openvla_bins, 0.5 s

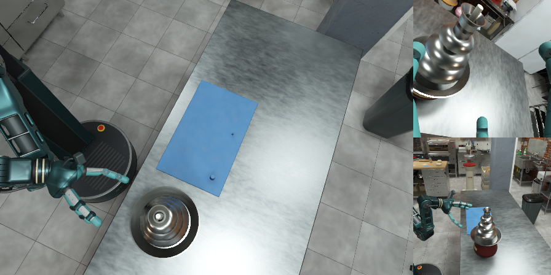R -266 175 716, 72 65 25, -49 73 -47, 148, tips 0 -85 153, 73 42 153, -73 42 152. Base. Camera 2019, 6 -34 -94

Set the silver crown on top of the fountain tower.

120 127 127 127 129 128 255 128 128 128 128 128 128 128 128 128 128 128 128
